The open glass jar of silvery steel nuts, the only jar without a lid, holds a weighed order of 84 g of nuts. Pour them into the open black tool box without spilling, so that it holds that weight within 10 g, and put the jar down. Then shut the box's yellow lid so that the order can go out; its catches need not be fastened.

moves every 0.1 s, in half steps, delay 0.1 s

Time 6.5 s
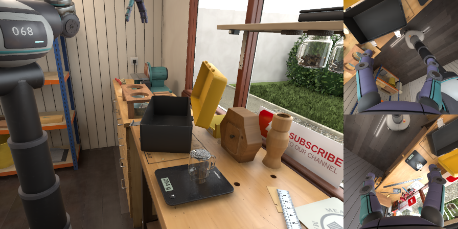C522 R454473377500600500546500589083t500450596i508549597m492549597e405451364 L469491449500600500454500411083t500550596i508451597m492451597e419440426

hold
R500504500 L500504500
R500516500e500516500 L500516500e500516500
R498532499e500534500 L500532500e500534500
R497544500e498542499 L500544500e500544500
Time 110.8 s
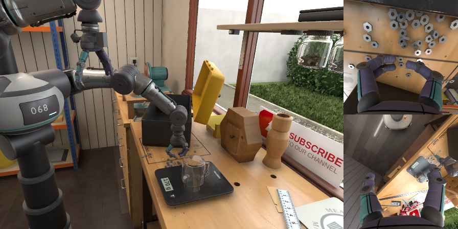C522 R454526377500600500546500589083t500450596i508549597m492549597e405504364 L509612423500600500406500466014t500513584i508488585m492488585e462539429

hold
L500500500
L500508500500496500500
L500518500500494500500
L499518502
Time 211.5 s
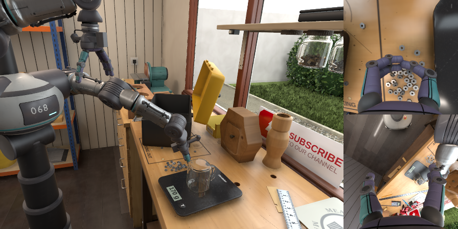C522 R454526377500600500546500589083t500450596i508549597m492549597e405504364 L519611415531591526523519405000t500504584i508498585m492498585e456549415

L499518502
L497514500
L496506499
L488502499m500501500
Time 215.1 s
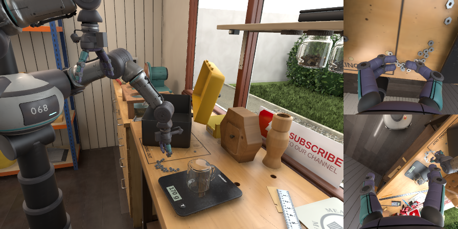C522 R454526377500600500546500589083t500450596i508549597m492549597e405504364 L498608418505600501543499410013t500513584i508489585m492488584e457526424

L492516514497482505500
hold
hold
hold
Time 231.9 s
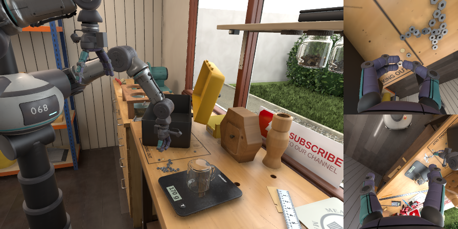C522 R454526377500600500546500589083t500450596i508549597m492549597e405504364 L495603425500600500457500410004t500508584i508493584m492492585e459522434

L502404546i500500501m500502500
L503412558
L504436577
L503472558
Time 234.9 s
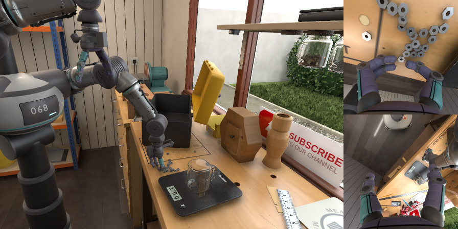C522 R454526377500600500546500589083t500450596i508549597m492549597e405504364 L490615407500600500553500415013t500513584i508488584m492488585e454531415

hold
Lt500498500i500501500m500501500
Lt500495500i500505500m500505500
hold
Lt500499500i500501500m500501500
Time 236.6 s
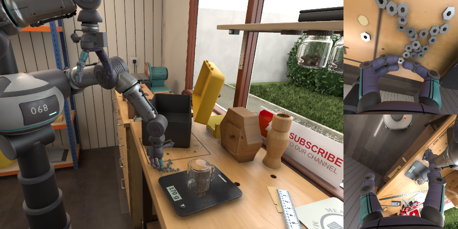C522 R454526377500600500546500589083t500450596i508549597m492549597e405504364 L491615407500600500553500415004t500508583i508491585m492493584e454531415

L563474535t500499500i500502500m500501500
L564450538i500502499
L547424531t500498499
L523406519m500501500
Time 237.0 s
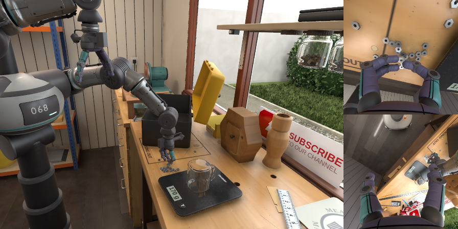C522 R455526377500600500546500589083t500450596i508549597m492549597e405504364 L501608413500600500553500415004t500508584i508492585m492494584e457532421

L506404512t500499500i500501500
L500440507t500498499i500502499
L499482504t500499500i500502500m500499500
hold
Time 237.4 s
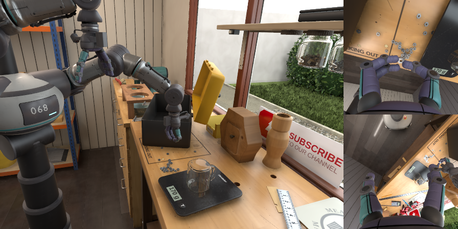C522 R454526377500600500546500589083t500450596i508549597m492549597e405504364 L504590416500600500553500415003t500508584i508492585m492495584e455523424

L500500500i500503500
L498490506
L497476522i500503499
L497466532
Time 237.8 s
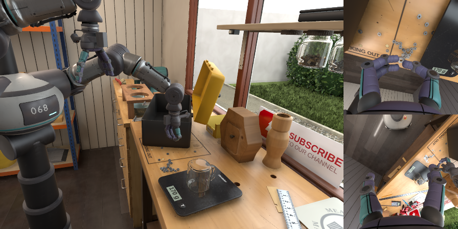C522 R454526377500600500546500589083t500450596i508549597m492549597e405504364 L504589417500600500553500415004t500508584i508492586m492494584e455522424

L497464535i500503498
L494470550t500498499
L490478579
L490486601i500503498
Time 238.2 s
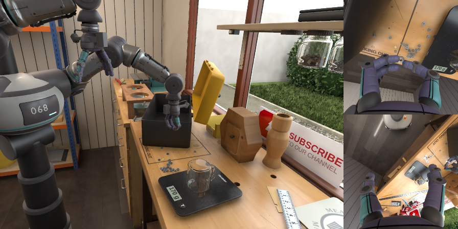C522 R454526377500600500546500589083t500450596i508549597m492549597e405504364 L503582425500600500553500415004t500508585i508493585m492493584e453516429

L488494607
L487508604i500504498
L488526597
L491538572
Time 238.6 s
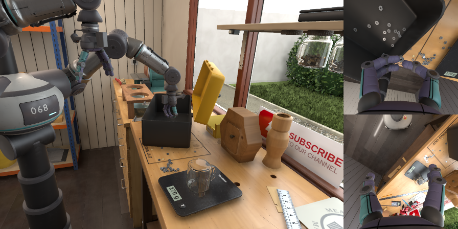C522 R454526377500600500546500589083t500450596i508549597m492549597e405504364 L501581448500600500553500415003t500508585i508493585m492493584e453511441

L496542537t500497498
L499534512
L499516502
hold
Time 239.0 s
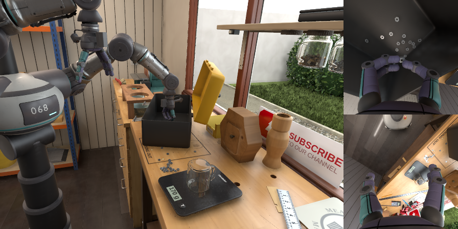C522 R454526377500600500546500589083t500450596i508549597m492549597e405504364 L500590458500600500553500415003t500508585i508493585m492493584e456514447

Lt500497497
hold
hold
Lt500497498
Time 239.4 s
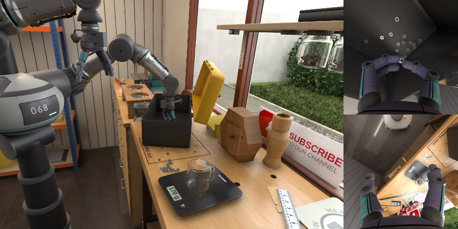C522 R454526377500600500546500589083t500450596i508549597m492549597e405504364 L500590458500600500553500415003t500508584i508493585m492493584e456514447

hold
Lt500497498
Li500504497
hold
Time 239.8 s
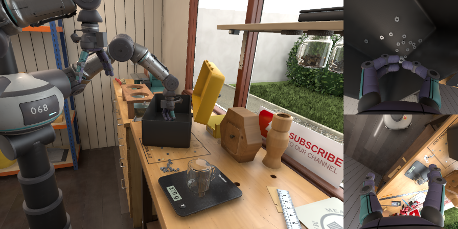C522 R454526377500600500546500589083t500450596i508549597m492549597e405504364 L500590458500600500553500415003t500507584i508493585m492493584e456514447

Lt500500499i500501498m500497501
L500498500t500503499i500498497m500495500
L500490500t500504499i500497497
L500476500t500504499i500497498m500497500
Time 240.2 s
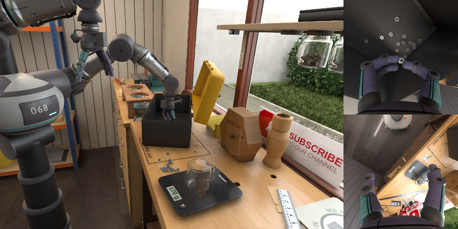C522 R454526377500600500546500589083t500450596i508549597m492549597e405504364 L500590458500600500553500415004t500508583i508492585m492492585e456514447

L499462487500498500500t500503501i500497501
L502454460500496500500i500498502
L505458435500494500500
L506476416500494500500
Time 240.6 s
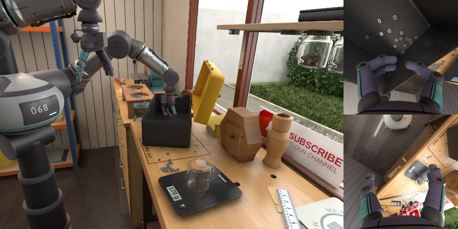C522 R454526377500600500546500589083t500450596i508549597m492549597e405504364 L500583454500600500554500416012t500512583i508489583m492489585e453511444

L504492407500494500500
L504500405499492502500i500500501
L506514409500492500500
L506538423500494500500
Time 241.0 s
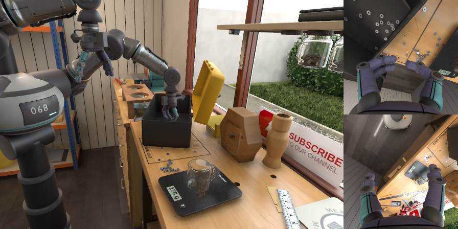C522 R454526377500600500546500589083t500450596i508549597m492549597e405504364 L501580434500600500559500419013t500513584i508488584m492489585e452512432

L502562445
L501582471498498499500
L500590493
L500592500500498500500
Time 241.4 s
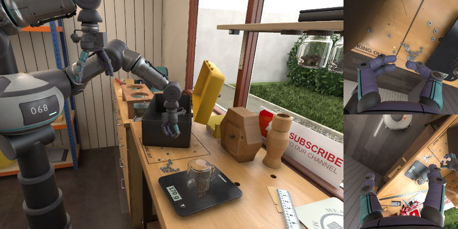C522 R454526377500600500546500589083t500450596i508549597m492549597e405504364 L502590422500600500561500421013t500513584i508488585m492489585e454521425

L500582500
L499562502
L499538502
L500516500
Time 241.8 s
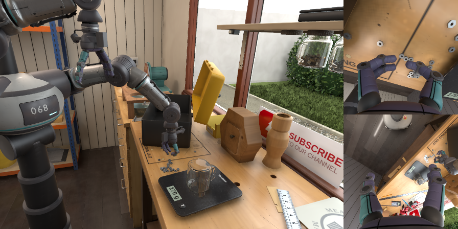C522 R454526377500600500546500589083t500450596i508549597m492549597e405504364 L502610422500600500562500421013t500513584i508488585m492489585e459532424

hold
hold
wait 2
L498508499500490500500
L498518496500482500500
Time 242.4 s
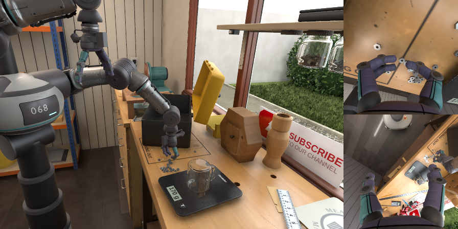C522 R454526377500600500546500589083t500450596i508549597m492549597e405504364 L502612422500600500562500421013t500513584i508488585m492489585e459534424

L500518497500488500500
L501512498
hold
hold
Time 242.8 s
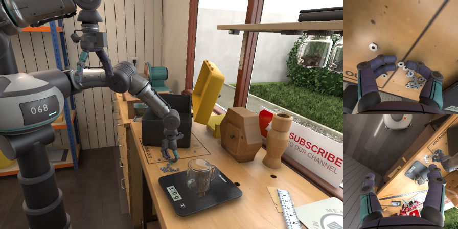C522 R454526377500600500546500589083t500450596i508549597m492549597e405504364 L502616421500600500568500427013t500513584i508489585m492489585e460537424

Lt500498500i500502500m500501500
Lt500495500i500505500m500505500
hold
Lt500501500i500501500m500501500
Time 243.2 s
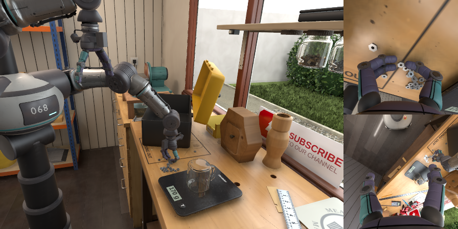C522 R454526377500600500546500589083t500450596i508549597m492549597e405504364 L502616421500600500568500427010t500511584i508490584m492490584e460537424

Lt500499499i500501499m500501499
hold
Li500501500m500501500
hold
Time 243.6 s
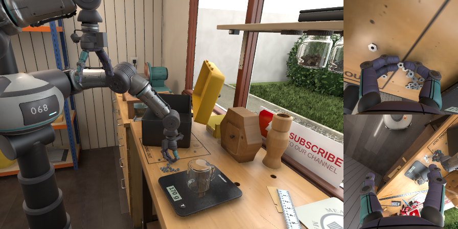C522 R454526377500600500546500589083t500450596i508549597m492549597e405504364 L502616421500600500568500427006t500509583i508493584m492492584e460537424

Lt500498501i500501501m500502501
L500498500t500499500i500501500m500501500
L500494500t500498500
L498492499t500498499m500502499
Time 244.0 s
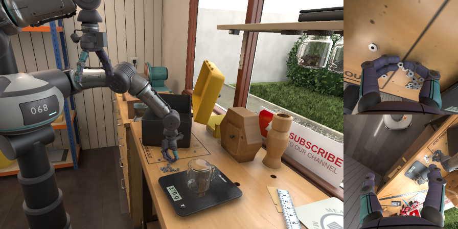C522 R454526377500600500546500589083t500450596i508549597m492549597e405504364 L502615421500600500568500427005t500509584i508493584m492492585e460537424

L498482503
L497448515t500499500m500501500
L495414528t500498499i500501500m500502499
L494428525
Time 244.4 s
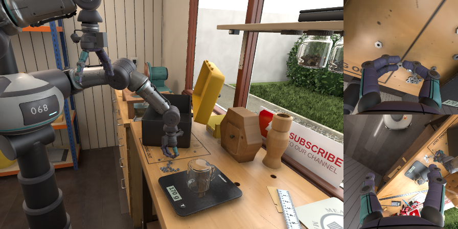C522 R454526377500600500546500589083t500450596i508549597m492549597e405504364 L502610422500600500568500427004t500508584i508494584m492492585e459532424

L496468512t500499500i500500501m500502500
hold
hold
L498482506m500503499
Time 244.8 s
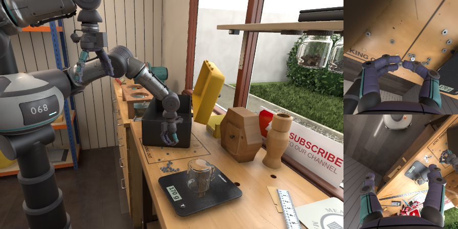C522 R454526377500600500546500589083t500450596i508549597m492549597e405504364 L501600426500600500568500427004t500508584i508494585m492492585e457524426

L496464512
L498458513
L497456518t500498499
L496440537
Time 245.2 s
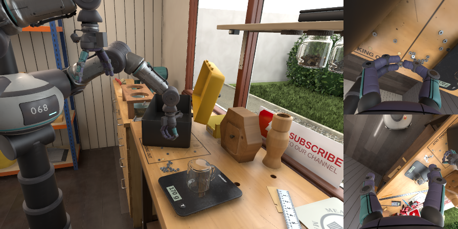C522 R454526377500600500546500589083t500450596i508549597m492549597e405504364 L501595427500600500568500427004t500508585i508494585m492493585e455520427

L495430558m500503498
L495448583500498500500
L496476598t500497499
L499508598
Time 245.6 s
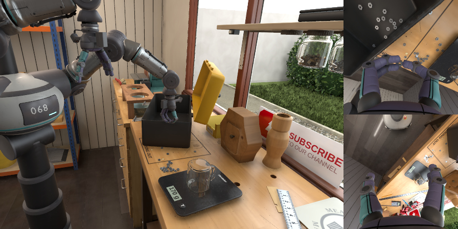C522 R454526377500600500546500589083t500450596i508549597m492549597e405504364 L500582440500600500569500427003t500508585i508494585m492493585e452512434

L500532583
L498542550t500497498
L499540519m500503499
L499524504
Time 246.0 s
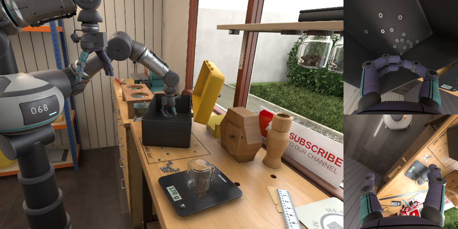C522 R454526377500600500546500589083t500450596i508549597m492549597e405504364 L500587457500600500569500427003t500508585i508494585m492493585e455513444

L500508500t500497497
hold
hold
Lt500497497m500504498
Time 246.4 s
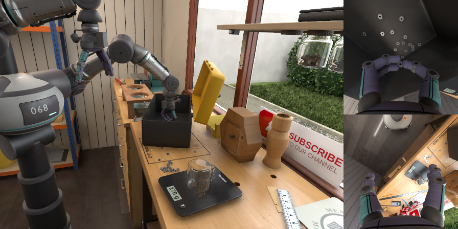C522 R454526377500600500546500589083t500450596i508549597m492549597e405504364 L500590458500600500569500427003t500507585i508494585m492493585e456515445

hold
hold
hold
hold
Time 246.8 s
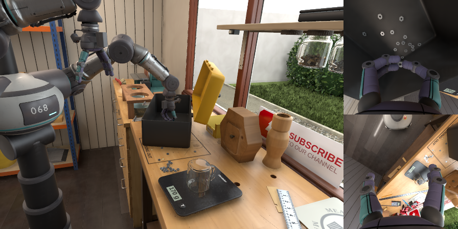C522 R454526377500600500546500589083t500450596i508549597m492549597e405504364 L500590458500600500569500427003t500507584i508494585m492493585e456515445

hold
L500496500t500499498i500498500m500502498
L500492500t500503498i500494500m500499498
L498480499500498500500t500504499m500498498
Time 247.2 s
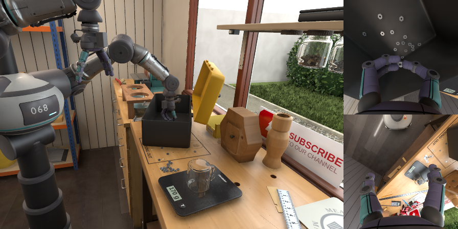C522 R454526377500600500546500589083t500450596i508549597m492549597e405504364 L500590457500600500569500427003t500507584i508494585m492493585e456515445

L499466494500494500500t500504499m500497498
L502456467500486500500t500503501m500497500
L504454436500478500500m500497501
L504470415500474500500m500498502
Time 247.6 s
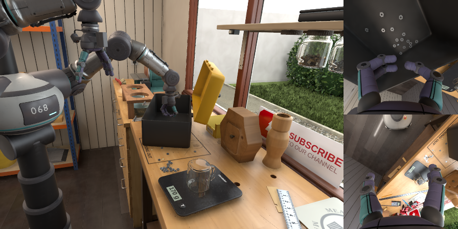C522 R454526377500600500546500589083t500450596i508549597m492549597e405504364 L500583455500600500573500431011t500512582i508488585m492490583e454512442

L504488405500474500500t500500501
L505500400500474500500
L504506402500472500500
L504526412500474500500
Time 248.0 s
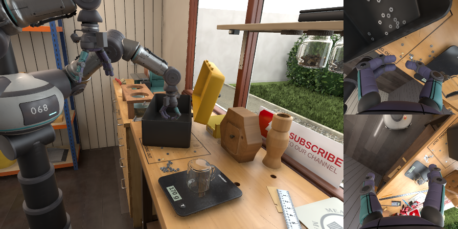C522 R454526377500600500546500589083t500450596i508549597m492549597e405504364 L501580435500600501585500447013t500512584i508488585m492488585e451513429

L503550426498478499500
L501574457498486499500
L502590484500492500500
L501596498
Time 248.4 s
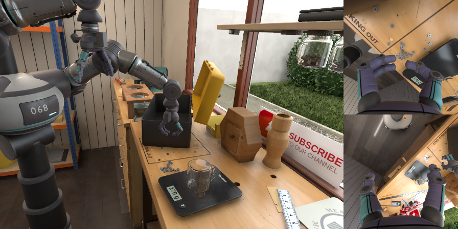C522 R454526377500600500546500589083t500450596i508549597m492549597e405504364 L502590419500600500592500461013t500512584i508488585m492488585e452521420

L500592500500498500500
L500570500500498500500
L499546502
L499524502
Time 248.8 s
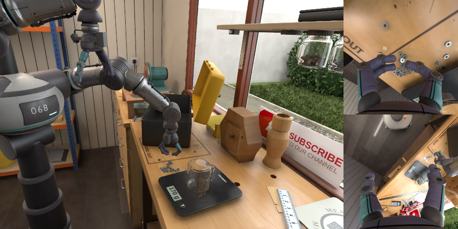C522 R454526377500600500546500589083t500450596i508549597m492549597e405504364 L502609419500600500593500463013t500512584i508488585m492488585e457533419

hold
hold
hold
hold
L498508499500494500500
